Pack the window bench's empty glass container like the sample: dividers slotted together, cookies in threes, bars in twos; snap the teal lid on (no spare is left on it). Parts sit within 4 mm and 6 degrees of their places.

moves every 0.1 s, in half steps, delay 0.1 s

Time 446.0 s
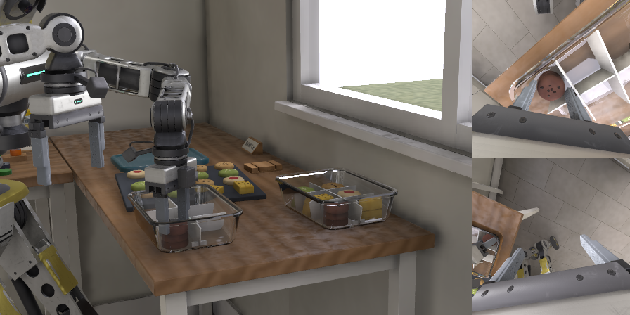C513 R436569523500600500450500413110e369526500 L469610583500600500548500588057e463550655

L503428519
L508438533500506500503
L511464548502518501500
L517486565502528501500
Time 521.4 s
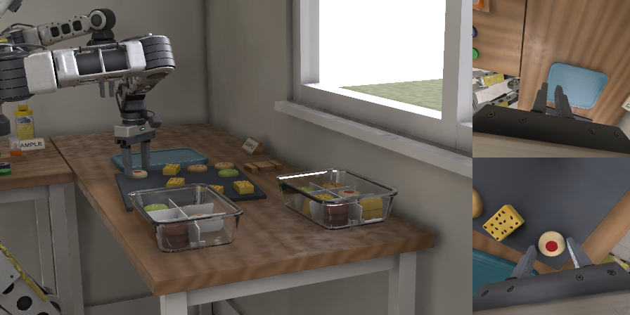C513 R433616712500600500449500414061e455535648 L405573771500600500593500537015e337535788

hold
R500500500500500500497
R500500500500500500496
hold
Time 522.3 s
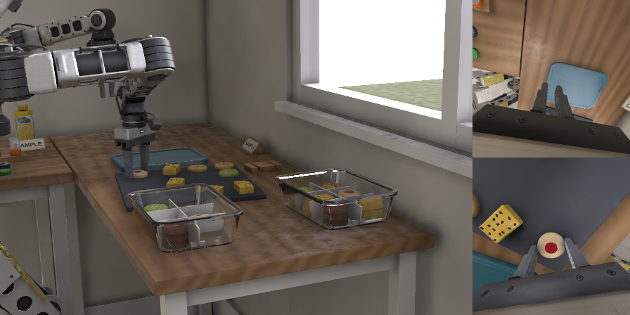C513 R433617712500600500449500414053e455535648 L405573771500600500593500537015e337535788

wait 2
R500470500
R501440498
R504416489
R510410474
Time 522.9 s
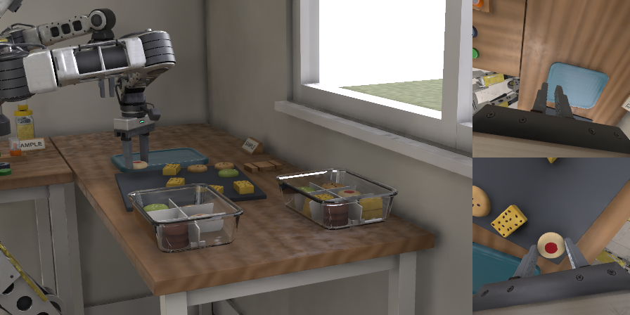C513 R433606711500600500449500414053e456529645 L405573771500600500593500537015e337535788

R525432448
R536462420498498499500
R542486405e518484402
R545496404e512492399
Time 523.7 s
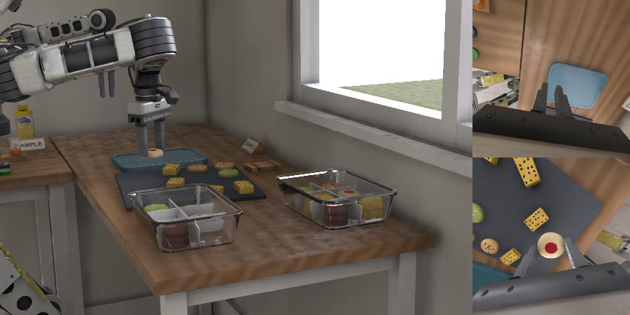C513 R450596674500600501450501413053e459524604 L405573771500600500593500537015e337534788

R545500404
R545500404498498499500
R545500402
R545500404500498500500
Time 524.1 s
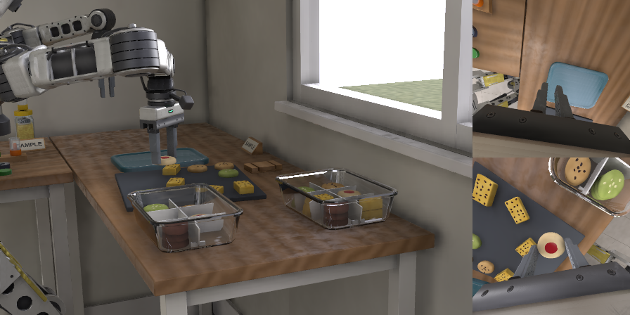C513 R459595653500600500452500413053e452528582 L405573771500600500593500537015e337534788

R545500404
R545500402498498499500
R545498402
R545498404
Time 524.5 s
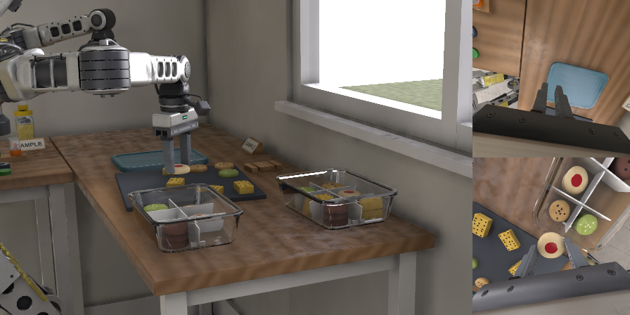C513 R469595632500600500453500412053e441534566 L405573771500600500593500537015e337534788

R545500404500498500500
R544504406
R537508418
R530512435
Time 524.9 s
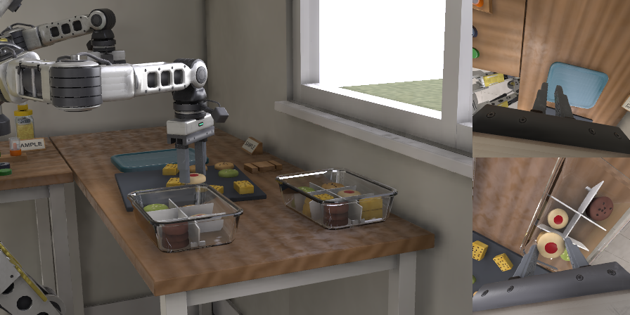C513 R478596612500600501453501411053e431539557 L405573771500600500593500537015e337534788

R520516461
R510518485498500499500
R503512497
hold
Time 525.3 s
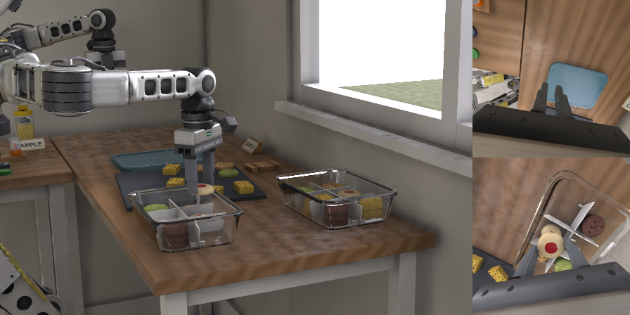C513 R481599606500600500454500411053e430539556 L405573771500600500593500537015e337534788

hold
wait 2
R500520500
R500540500500498500500
R500546500
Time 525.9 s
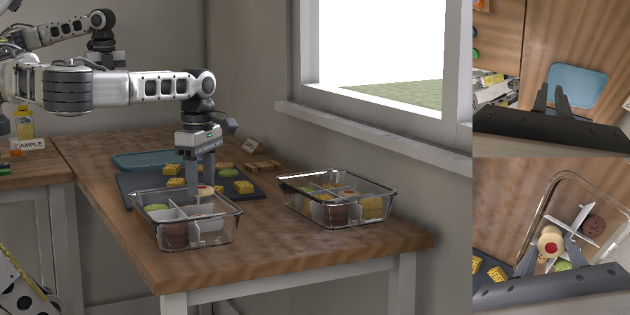C513 R481602606500600500454500411053e430540556 L405573771500600500593500537015e337534788

R499542502
R497534501
R498526499
R500514500
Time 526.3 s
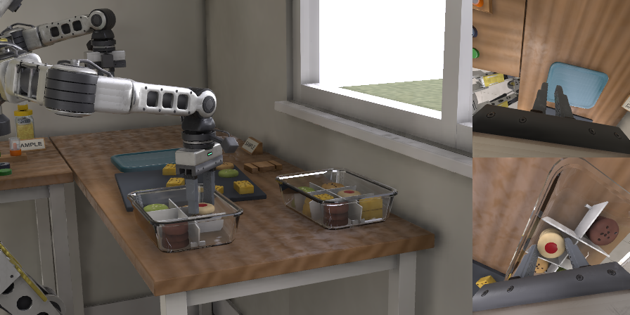C513 R481611606500600500454500411053e431540557 L405573771500600500593500537015e337534788

hold
hold
hold
R500500500500500500503
hold
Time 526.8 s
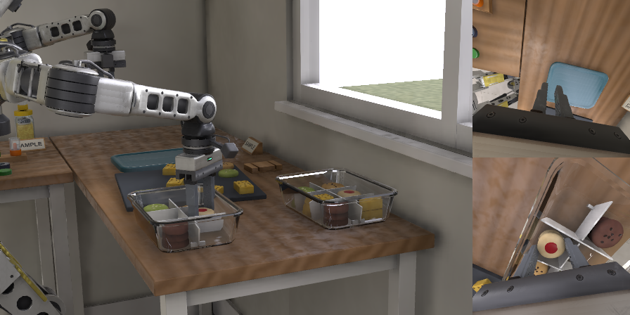C513 R481612606500600500454500411054e431540557 L405573771500600500593500537015e337534788

R500484500
R502458501
R501434513500500500505
R500424537
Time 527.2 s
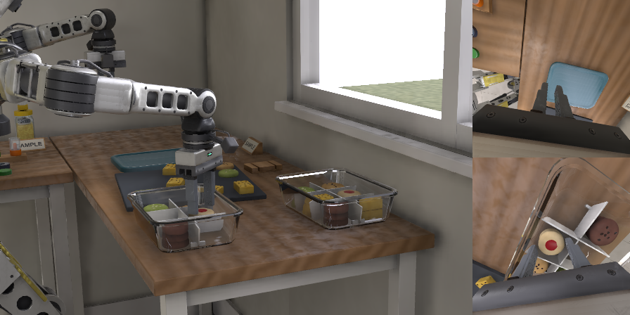C513 R481606607500600500454500411061e431539557 L405573771500600500593500537015e337534788

R498438566
R494468590500502500500
R491490604
R490500608501502503500e560478565
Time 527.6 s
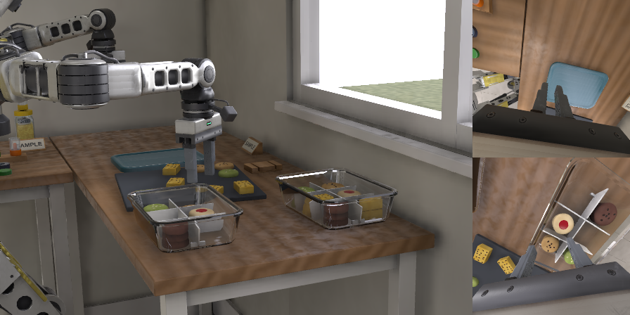C513 R480595622501600500454500411061e440536565 L405573771500600500593500537015e337534788

R490500608e559476573
R490500608500502500500e553476577
R490502608e549484582
R491500608503502499500e543488586
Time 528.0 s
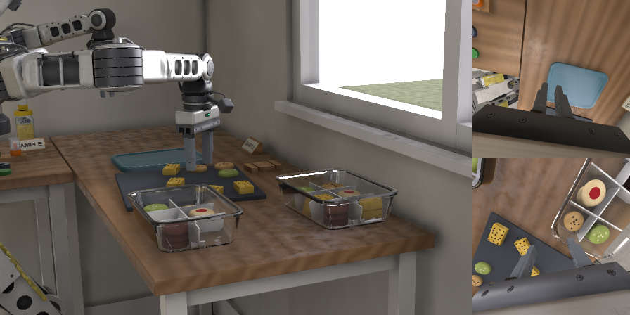C513 R478595646500600499453499412061e452531582 L405573771500600500593500537015e337535788

R490500608
R490500608500502500500
R490500608500502500500
R490500608
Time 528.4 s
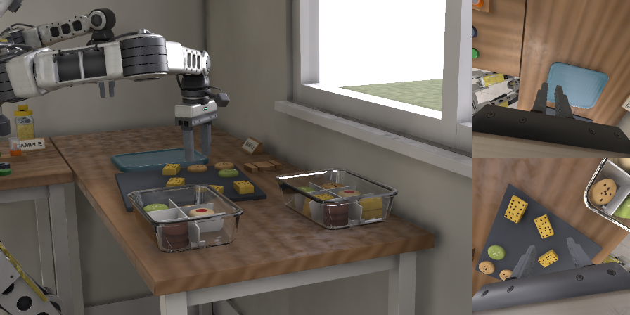C513 R476595670500600500451499413061e460530603 L405573771500600500593500537015e337535788

R490500606502502501500
R490500608
R490500608501502498500
R490500608501502498500
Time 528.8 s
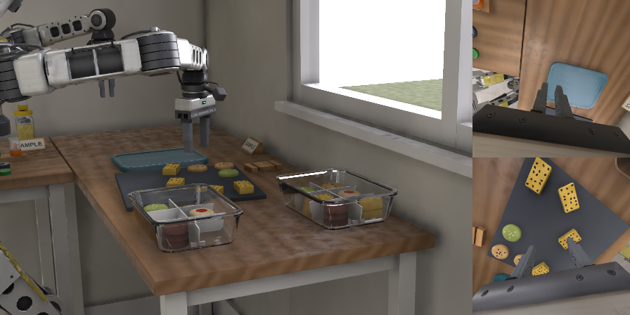C513 R473595693499600500450499413061e461531626 L405573771500600501593500537015e337535788

R490506606
R491514604
R493526594501502498500
R495538573
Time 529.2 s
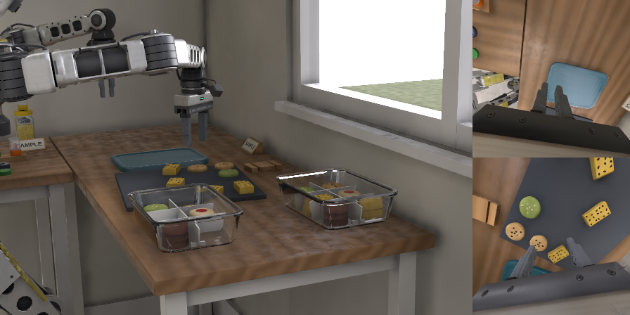C513 R471597716499600500449499414061e455535649 L405573771500600500593500537015e337535788

R500540543
R505532515
R507520498
hold
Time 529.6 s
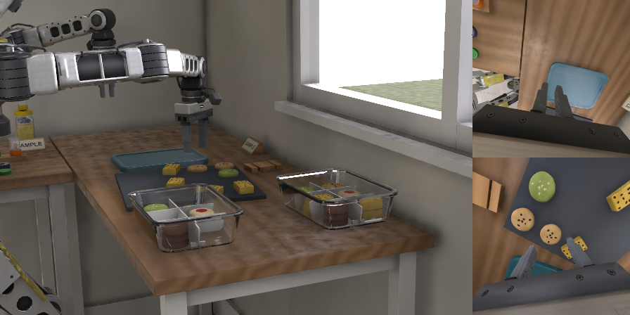C513 R471605724500600500448500414061e451539655 L405573771500600500593500537015e337535788

hold
hold
hold
hold
R500516500
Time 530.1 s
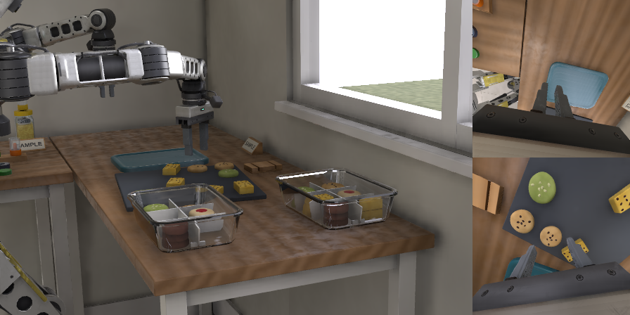C513 R471605723500600500449500414061e452539655 L405573771500600500593500537015e337535788

R502532501
R502538501
R501536498
R501534498
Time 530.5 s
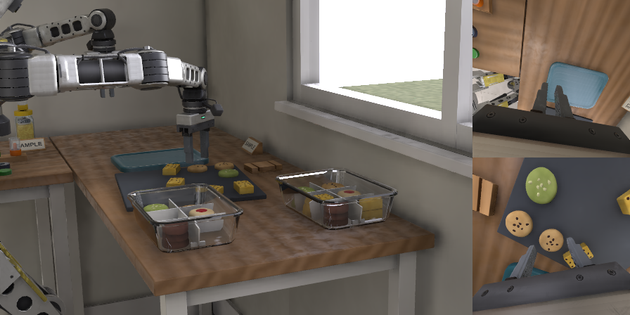C513 R472612723500600500449500414061e451543656 L405573771500600500593500537015e337535788

R500530500
R499516502
R500506500
hold
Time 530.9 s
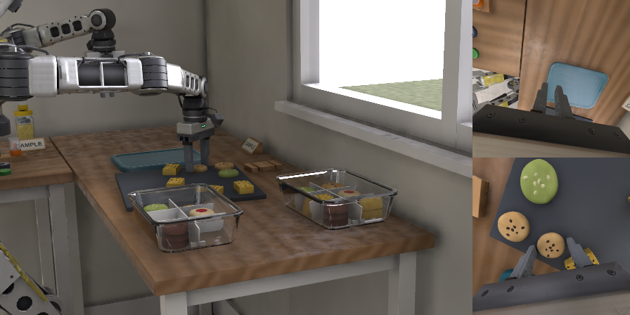C513 R471617723500600500449500414061e451546656 L405573771500600500593500537015e337535788

R500500500499500502497
R500500500499500502496
hold
R500500500500500500497
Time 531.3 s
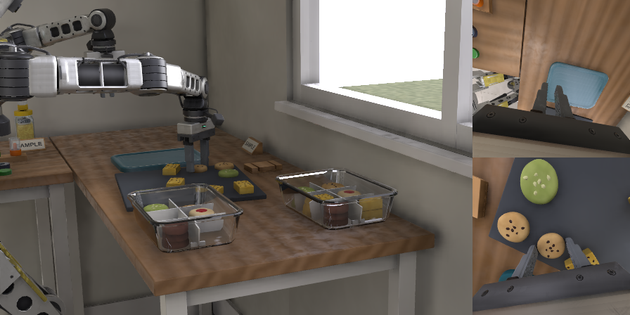C513 R472617723499600500449500414057e450546656 L405573771500600500593500537015e337535788

hold
R500500500500500500497
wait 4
R500472500
R501442498e507460488
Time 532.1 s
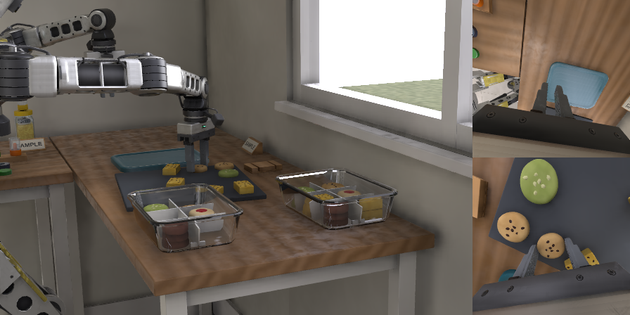C513 R471616723499600500449499414053e451545656 L405573771500600500593500537015e337535788

R500418489
R501412477
R502432447
R503460417500498500500
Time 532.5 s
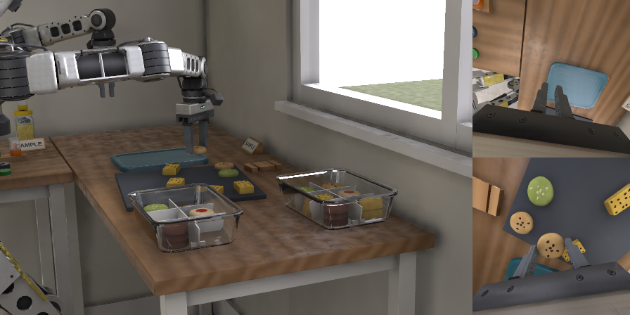C513 R472599720500600500449500414053e455534648 L405573771500600500593500537015e337534788

R503482400
R502496397
R503502396500500500500
R503502396
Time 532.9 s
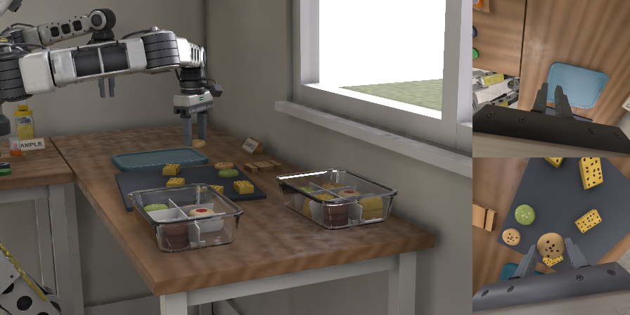C513 R472596699500600500449500414053e461530625 L405573771500600500593500537015e337534788

R503500396500498500500
R503502396e492492400
R503502396
R502500397
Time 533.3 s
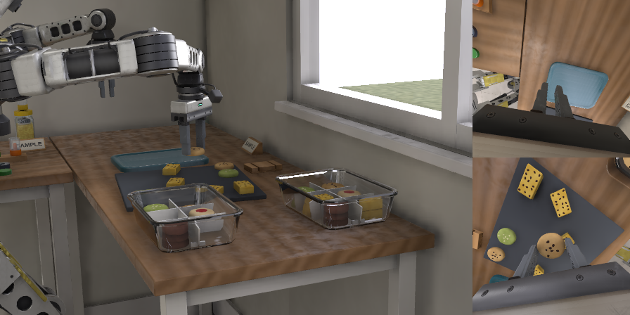C513 R473596676501600501450501413053e459529602 L405573771500600500593500537015e337535788

R505500396
R505502396
R502502397497498501500
R502500397
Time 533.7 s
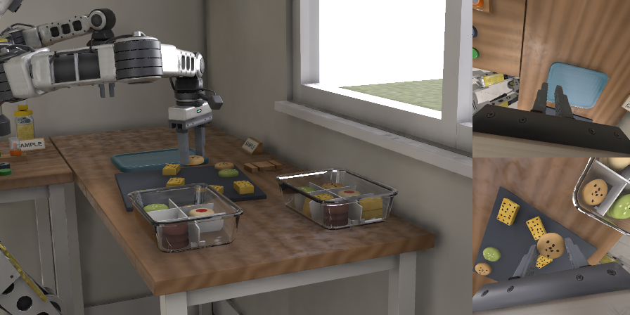C513 R473596653500600501450501413053e452532582 L405573771500600500593500537015e337535788

R505500396500498500500
R504504398
R502508413
R501512434
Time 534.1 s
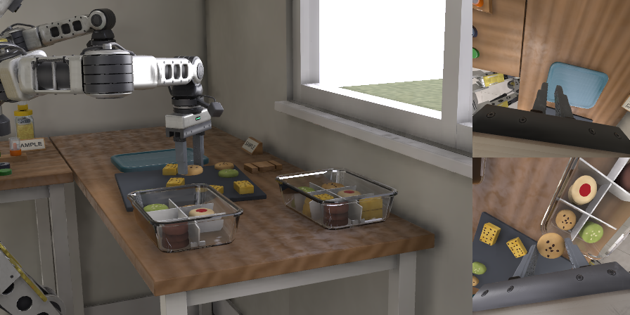C513 R474597631501600501451501413053e440536565 L405573771500600500593500537015e337535788

R505516461
R507518483
R504512495
hold
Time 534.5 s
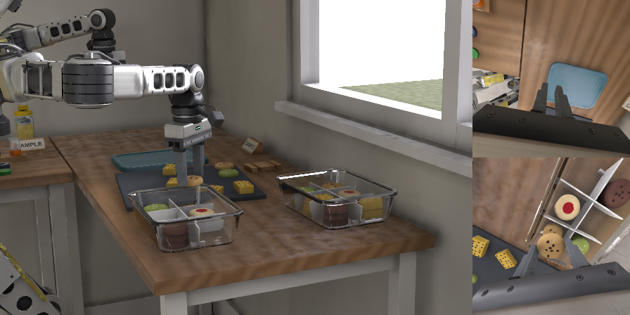C513 R475600624500600501452501413053e437538562 L405573771500600500593500537015e337535788

hold
hold
hold
R499520502498498499500
R498538499
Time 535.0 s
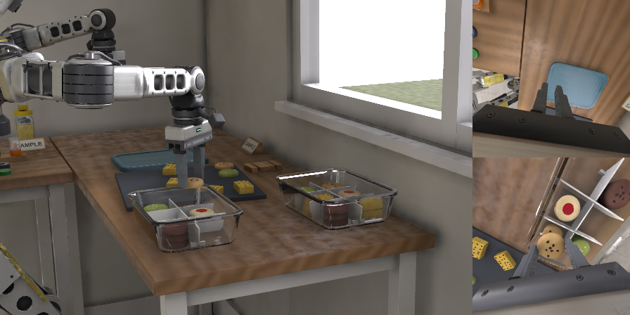C513 R475602624501600500452500412053e438538562 L405573771500600500593500537015e337535788

R498544499
R499538497
R499532497
R499526497
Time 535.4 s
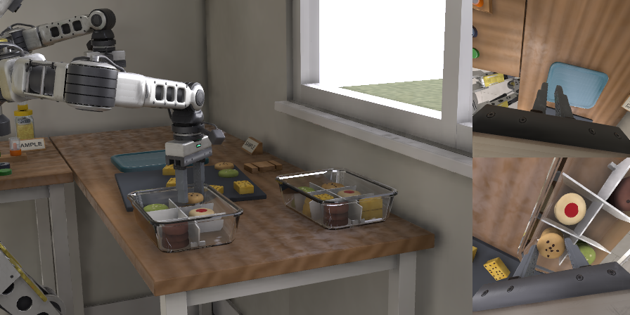C513 R474610623501600500452500412053e438539563 L405573771500600500593500537015e337535788

R499514497e501496503
hold
hold
R500500500499500502500
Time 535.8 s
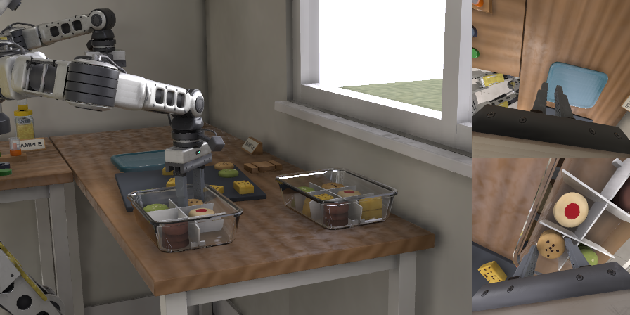C513 R474612623501600500452500412053e438538563 L405573771500600500593500537015e337534788

hold
hold
R500500500500500500503
hold
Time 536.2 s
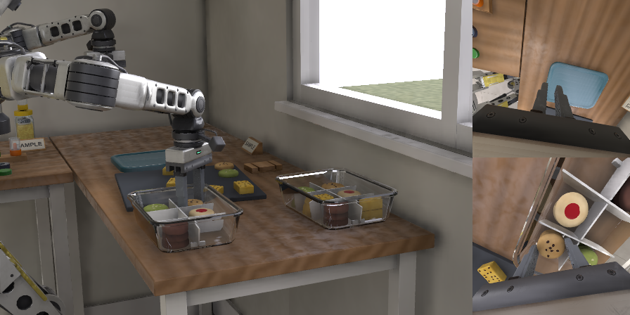C513 R474612623500600500452499412054e439538563 L405573771500600500593500537015e337534788

R500496500
R501472503
R502446505500500500497
R509432516
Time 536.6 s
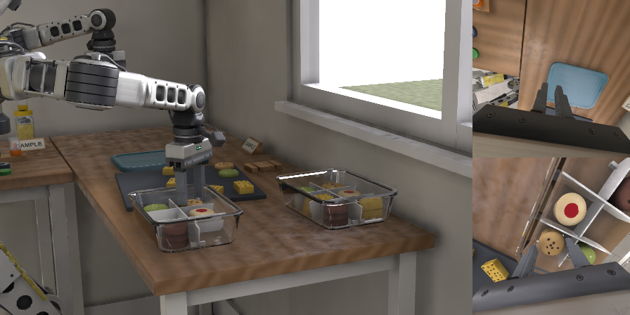C513 R475606624500600500452500412053e438538563 L405573771500600500593500537015e337534788

R515434527500502500497
R521452539500516500500
R527474545500530500497e534480539
R534492556500536500500e540478550
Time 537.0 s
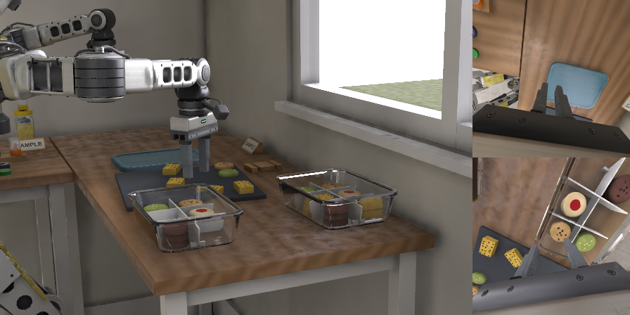C513 R479596631500600500443500418047e444534569 L405573771500600500593500537015e337534788

R539498565501538498500
R539500569501536498500
R541502570502536501500
R541502570502536501500
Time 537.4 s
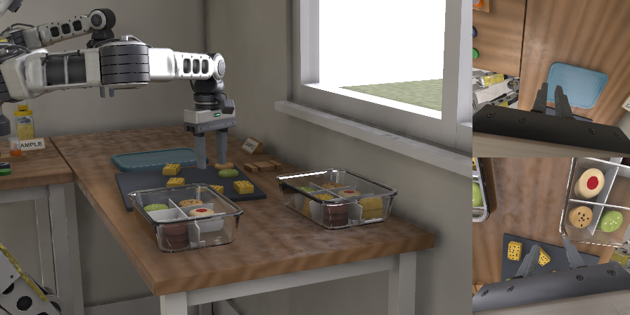C513 R488595646500600500422500437047e453531583 L405573771500600500593500537015e337535788

R541500570500536500500
R538502567501536498500
R534506561501536498500
R531512553501530498500
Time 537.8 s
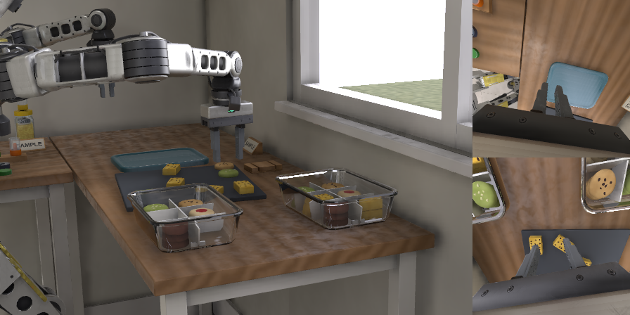C513 R496596660500600500408500461047e459531599 L405573771500600500593500537015e337535788

R528518548500522500500
R527530545500512500500
R525540540
R515536521
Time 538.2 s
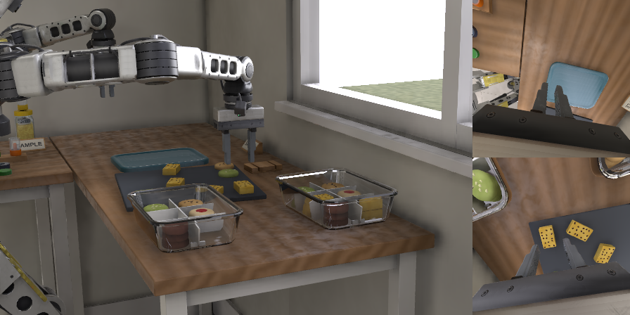C513 R502602670500600500404500471047e461535612 L405573771500600500593500537015e337535788

R506524500e500506504
R500512494e500500496
Re498496495
R500500500
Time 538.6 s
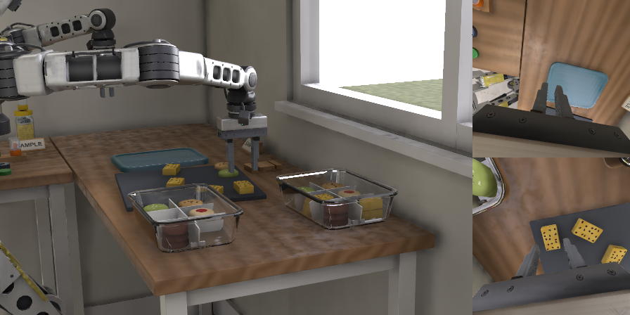C513 R502606670500600500404500471047e461536613 L405573771500600500593500537015e337535788

hold
hold
hold
R501520498500504500500
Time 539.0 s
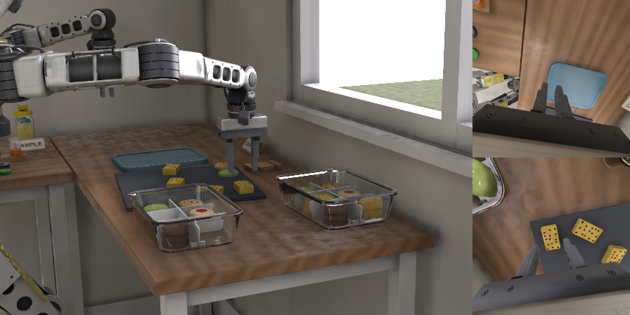C513 R502605670500600500404500471047e461535613 L405573771500600500593500537015e337535788

R501538498500506500500
R503546499
R502538501
R500524500
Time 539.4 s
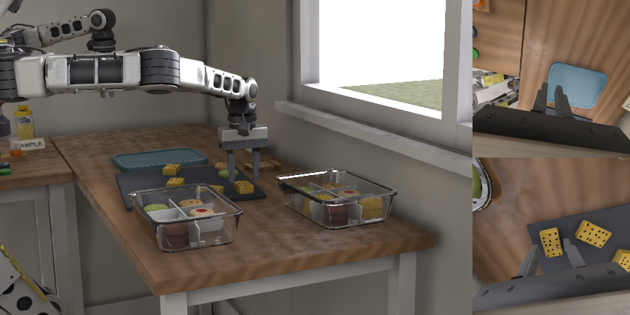C513 R503614670500600500404500473047e462540614 L405573771500600500593500537015e337535788

hold
hold
R500498500500500500497
hold
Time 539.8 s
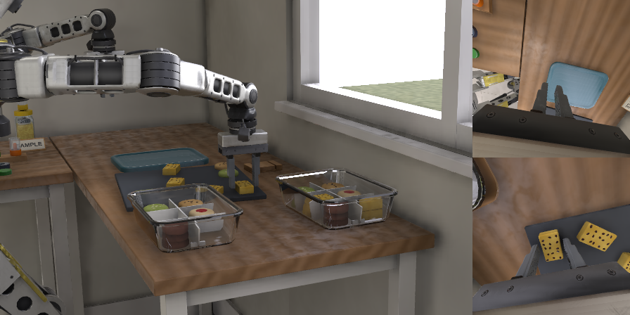C513 R503615670500600500404500473044e462540614 L405573771500600500593500537015e337535788

R500500500500500500497
hold
R500500500500500500497
hold
